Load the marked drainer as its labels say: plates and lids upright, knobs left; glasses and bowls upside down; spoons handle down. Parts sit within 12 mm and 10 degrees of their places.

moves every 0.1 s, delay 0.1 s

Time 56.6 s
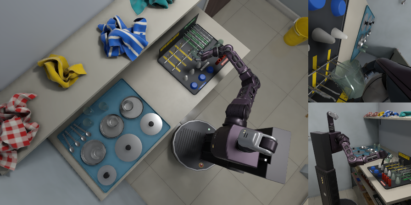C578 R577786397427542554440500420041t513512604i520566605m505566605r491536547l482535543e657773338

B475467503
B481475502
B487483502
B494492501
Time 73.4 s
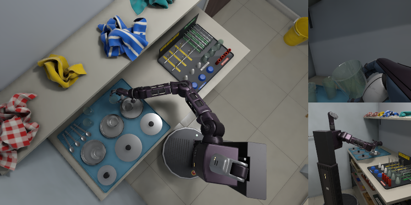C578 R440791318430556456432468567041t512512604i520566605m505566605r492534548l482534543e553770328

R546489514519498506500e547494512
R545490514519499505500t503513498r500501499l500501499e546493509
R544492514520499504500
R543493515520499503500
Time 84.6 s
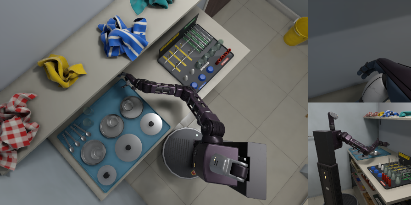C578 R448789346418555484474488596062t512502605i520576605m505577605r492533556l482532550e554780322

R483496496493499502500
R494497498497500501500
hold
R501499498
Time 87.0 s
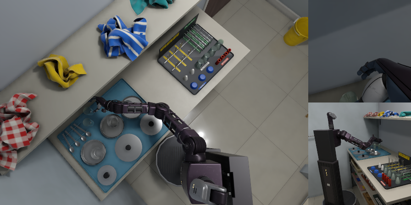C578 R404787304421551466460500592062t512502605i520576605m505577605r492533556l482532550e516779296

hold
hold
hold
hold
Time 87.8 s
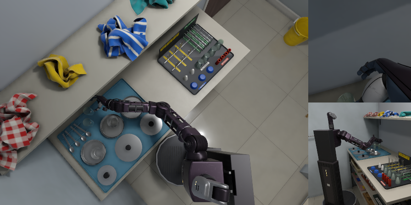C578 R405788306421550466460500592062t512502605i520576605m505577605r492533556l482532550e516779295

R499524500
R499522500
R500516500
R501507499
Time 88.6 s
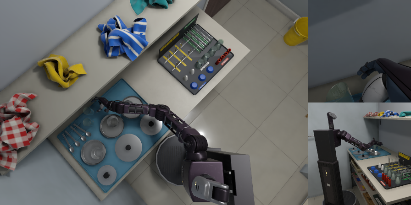C578 R404799306421550466460500592062t512502605i520576605m505577605r492533556l482532550e516783292

hold
R500498499
hold
hold
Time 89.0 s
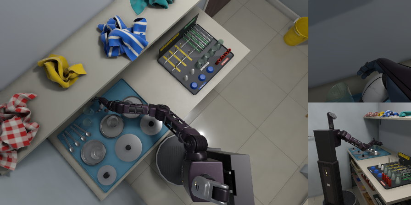C578 R404799306421550466460500592062t512502605i520576605m505577605r492533556l482532550e516783292

hold
R496508496
R491519494
R485528492
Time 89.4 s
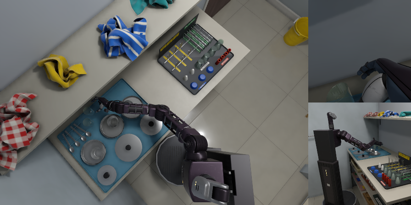C578 R404800306421550466460500592062t512502605i520576605m505577605r492533556l482532550e515783291

R482531491
R481528490500499501500
R481522489
R482515490
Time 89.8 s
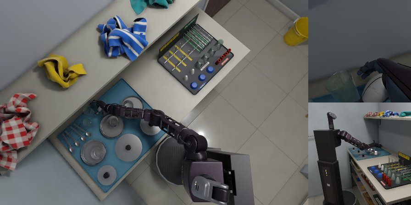C578 R397812303421550465460500591062t512502605i520576605m505577605r492533556l482532550e506783283

R485510492
R492505496
hold
hold
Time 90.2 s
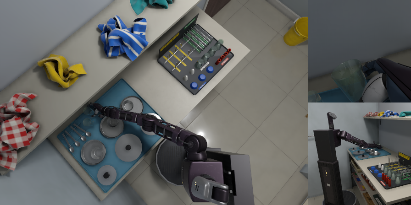C578 R390817300420549464459500591062t512502605i520576605m505577605r492533556l482532550e496776275

hold
hold
R501499498
Rt500504500i500494500m500495500
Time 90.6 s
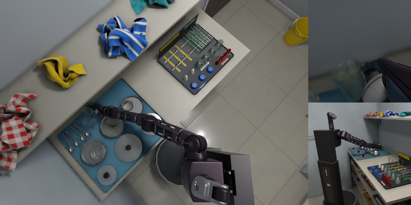C578 R390817300420549465459500591062t512502605i520576605m505577605r492533556l482532550e495775275

hold
Rt500504500i500494500m500495500
Rt500504500i500495500m500495500
Rt500504500i500495500m500495500
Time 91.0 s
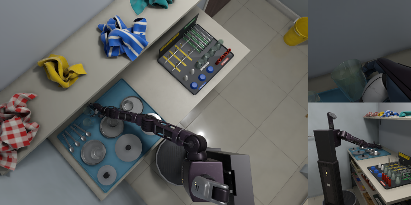C578 R390817300421549465459500591053t513505605i520571605m505572605r492533556l482532550e495775275

Rt500504500i500495500m500495500
Rt500504500i500495500m500495500
Rt500504500i500495500m500495500
Rt500499500i499500500m500495500
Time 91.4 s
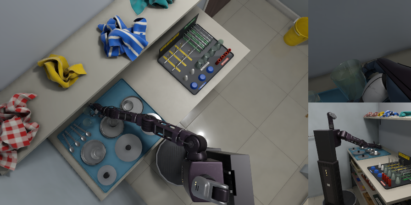C578 R390817300421549465459500591044t513509605i520566605m505566605r492533556l482532550e495775275

Ri500501500m500495500
Rt500504500i500498500m500499500
Rt501511499i500495499m500498499r500501498l500501499
Rt501516498i499493499m500496498r500500497l501500498
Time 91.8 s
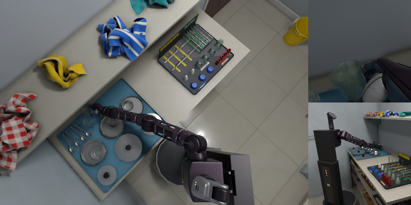C578 R390817300421549465459500591044t512507605i520566605m505563606r492533556l482532550e495775275

Rt501514498
Ri499492499m500493498r500500498l501500498
Rr500500498l501500498
Rr500500498
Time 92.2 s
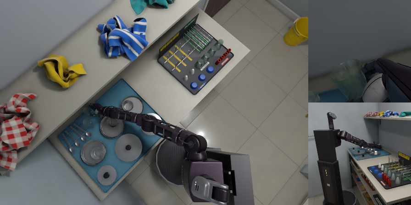C578 R390817300421549465459500591041t513510604i520564605m505563605r492534553l483533548e495775275

Rt501513499m500494499r500500498l500500498
hold
Ri500493499r500500498l500500498
hold
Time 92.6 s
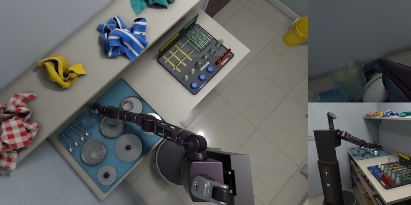C578 R390817300421549465459500591041t512510604i520564605m505563605r492534551l482533546e495775275

hold
R502498499r500501498l500501499
hold
hold
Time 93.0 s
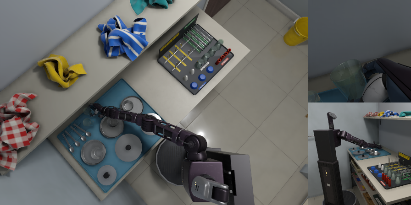C578 R390817300421549465459500591041t512510604i521564605m505563605r492533549l482533544e496775275

hold
R501488498
R502475498501500500500
R505461500
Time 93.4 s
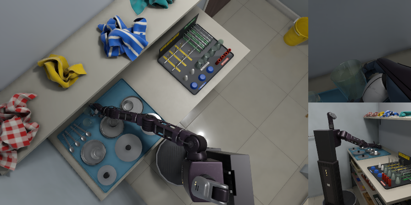C578 R390817300421550465459500591041t512510604i521564605m505563605r492534548l482534544e497776276

R509455502503501500500e520505523
R523459509507501502500e529510528
R538469515512502503500e541516530
R549478520516502503500
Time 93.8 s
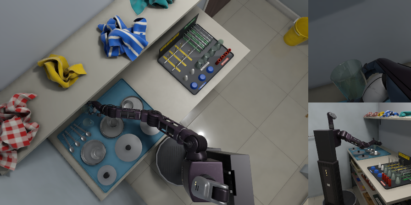C578 R393802301420551467460497592041t512510604i521564605m505563605r492534548l482534544e506780284

R552484521518502502500
R553488522519502502500
R552489522520502501500
R552490522521502500500t502514498r499501499l500501499e551498524
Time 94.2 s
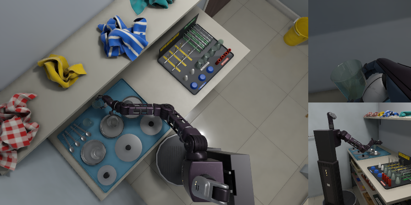C578 R414794311418554483464473589041t512510604i521564605m505563605r492534548l482534544e526786295

R550490521521501498500
R549491521520501497500
R547492520520501497500
R545493519520501496500
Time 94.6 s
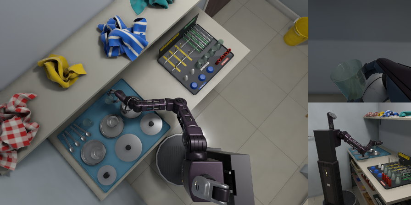C578 R432791320418558499465452581041t513510604i521564605m505563605r491535547l482535543e545784304

R545494519520501495500
R545494520520500494500e543483508
R544495521520500493500e543483505
R543496520520500493500e541486501
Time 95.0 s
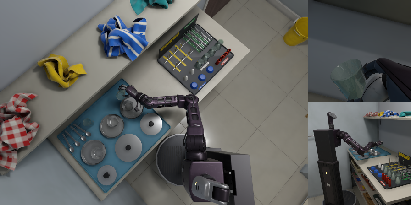C578 R450788328422560516463434566041t513510604i521564605m505563605r491535547l482535543e563779308

R543497520520500492500
R543497520519499492500
R542497519518499492500
R542497519518499491500
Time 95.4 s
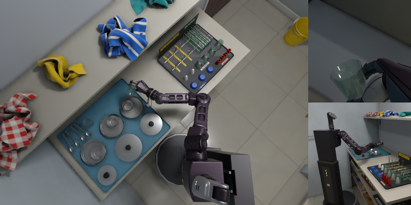C578 R470786338428561534454422543041t513510604i521564605m505563605r491535547l482535543e579774308

R541498519518499490500e532491488
R541499519518499490500e530493486
R540499519518498490500e527497483
R540499519517498490500
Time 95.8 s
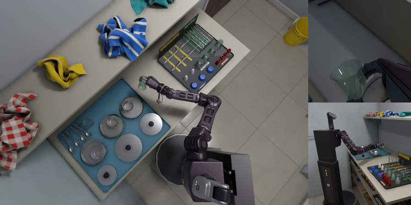C578 R487785347435560548443421522041t513510604i521564605m505563605r491535547l482535543e593771303

R540500519516497489500
R542501520516497488500
R542501520516497488500
R541501520516497488500
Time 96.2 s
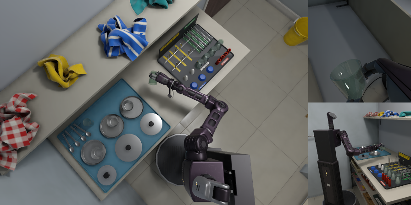C578 R502785354441557557433426504041t513510604i521564605m505563605r491535547l482535543e602772294

R541502520516496488500
R541502520515496487500
R541502520514496487500
R543502521514495486500
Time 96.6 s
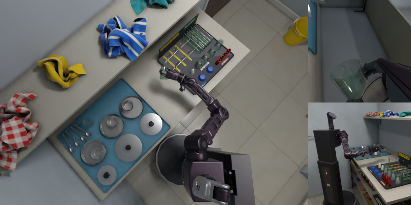C578 R521786364448552568421441483041t513510604i521564605m505563605r491535547l482535543e604778288

R544503521514495486500
R544503522514495486500
R544504522513495485500
R545504523513494485500
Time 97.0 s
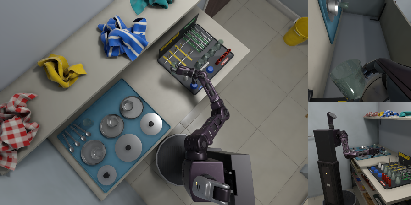C578 R537787372452548574414459470041t513510604i521564605m505563605r491535547l482535543e604777288

R546504523512494485500
R543503522511495486500
R540503520510495487500
R531502515507496490500
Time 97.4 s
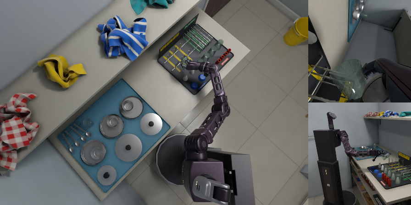C578 R558789383455543578411486456041t513510604i521564605m505563605r491535547l482535543e603770295

R521501510505498492500
R510500505
R503499501501500498500
R499499499
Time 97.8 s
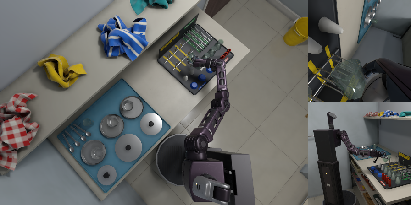C578 R568790389456542579412499452041t514510604i521564605m505563605r491535547l482535543e600764300

hold
hold
Rt500513499i498493499m500494498r500501500
hold
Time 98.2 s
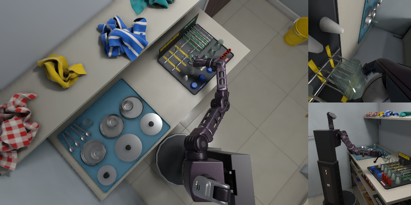C578 R568790389456542579412499452041t514510604i521564605m505563605r491535547l482535543e600764301

R497500499
hold
hold
hold
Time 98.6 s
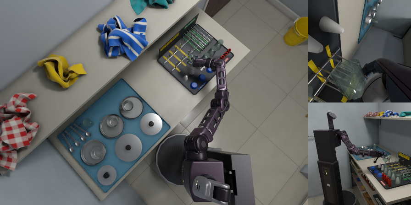C578 R567790389456542580412499452041t513510604i520564605m505562605r491536547l482535543e600764301

R500508496500500499500
R501518495t499514498i500493499
R503527493
R504528490
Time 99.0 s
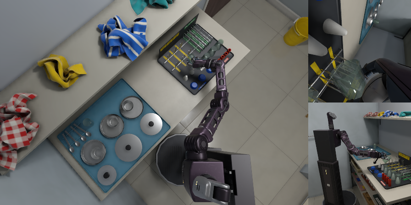C578 R568794388457542580412500452041t513510604i520564605m505562605r491536547l482535543e600766300

R507519484e503516488
R509508478
R511505476
R511508477
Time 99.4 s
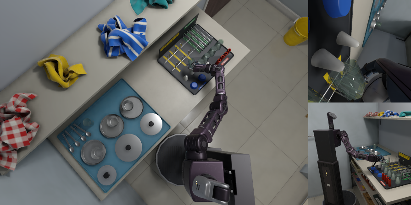C578 R571802383457542580412500452041t512510604i520564605m506563605r491536547l482535543e601772296

R508513483
R504516489
R500515496
R498512500
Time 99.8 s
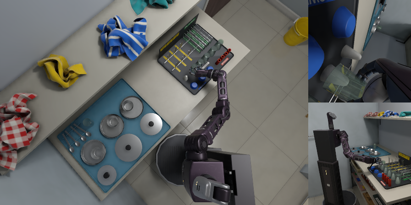C578 R574807376457542580412500452041t512510604i520564605m506563605r491536547l482535543e604775289

R497507501
R498503500500500499500t502513499
R499502500
Rt505514499
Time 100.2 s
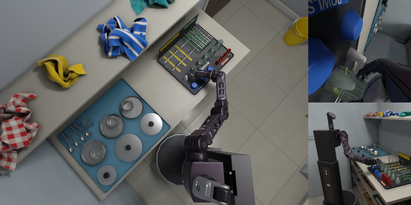C578 R574810376456542580412500452041t510510604i520563605m505563605r491536547l482535543e603776290

hold
Rt502507500i500497500m500497500
Rt499500500i501500500m500500501
Rt499498500i500502500m500502500
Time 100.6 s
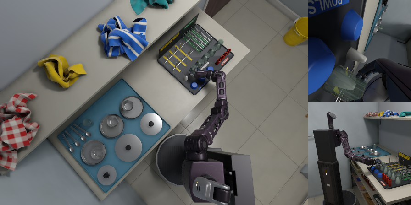C578 R574810376457542580412500452041t511509604i520563605m505562604r491536547l482535543e603776290

Rt500496500i500504500m500504500
Rt501491500i500513500m500513500r500500501l500500501
Rt502491500i500512500m500513500r500497503l500498504
Rt502497500i500508500m500509500r500498505l500499503
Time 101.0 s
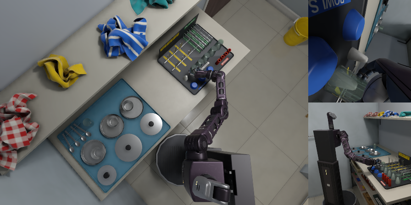C578 R574811377457542580412500452051t510505604i520569605m505568605r491536547l482535543e603776291

Rr500499503l501498503
Rr500500502l501500504
Rr500500502
R501495496l500500503
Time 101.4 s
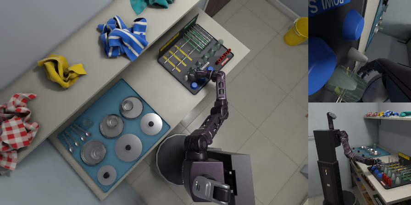C578 R574811377457542580412500452063t512501604i520577605m505577605r491534551l482533547e603776290

R504486490r500500502
R508475483r500500502
R509465479
R503461478499500502500r500500502
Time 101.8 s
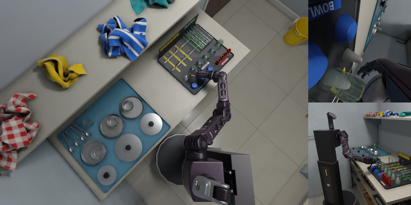C578 R576806374457543580412501452062t512502604i520577605m505577605r491534554l482533550e607775286

R491463478496501506500r500500501
R477473480492502510500e508503484
R465489483489503513500e495517489
R459500486488503514500e487525493
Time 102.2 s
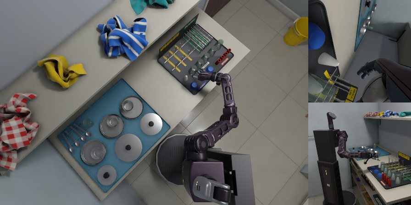C578 R574792365455544578412492454062t512502604i520577605m505577605r492534555l482533550e615773277

R456503487487503515500e486523494
R455503486486503514500e488519494
R456503485485503514500
R456502484485503513500
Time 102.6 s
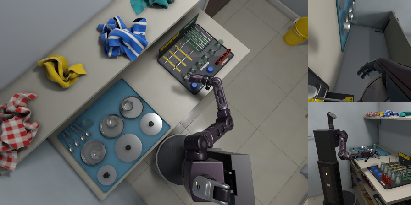C578 R557793360450549572414467462062t512502604i520577605m505577605r492534555l482533550e610781274

R456502485485503513500
R455502485485503512500
R456502484484503511500
R456501484484502511500
